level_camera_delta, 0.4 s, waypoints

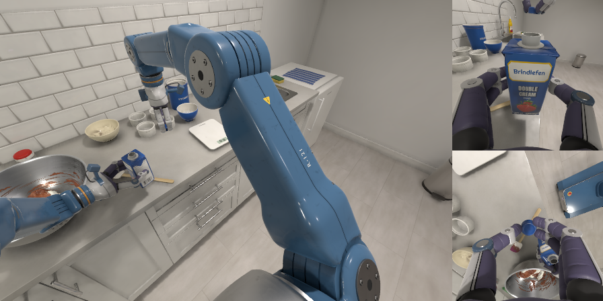R -202 367 526, 1 100 4, 39 3 -92, 18, tips 0 -18 145, 12 16 146, -12 18 146. L -290 471 419, 58 17 80, 81 0 -59, 49, tips 0 34 145, 12 -32 146, -12 -32 146. Camera 614, 1 68 74, 100 -1 0

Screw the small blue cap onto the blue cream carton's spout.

R436503420499482500485t500511496i500493498m500489496 L500499500500500500485t500486497i500512498m500512498
